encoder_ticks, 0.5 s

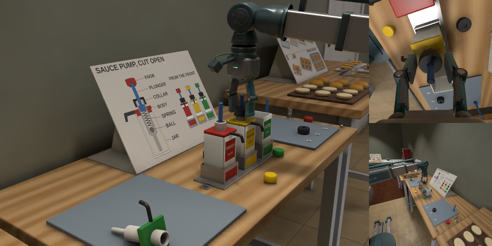R joints -10 97 100 100 0 -97 115, 696 113 158, 0 0 -100, 97 -26 0, 46. Torso joints 639. Base. Camera 225 993 425, 57 -77 -29, -80 -59 -1
1935,3148,100,100,2048,950,3356,46,639,0,0,2048

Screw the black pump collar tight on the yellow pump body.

1935,3148,100,100,2049,949,2575,46,639,0,0,2048
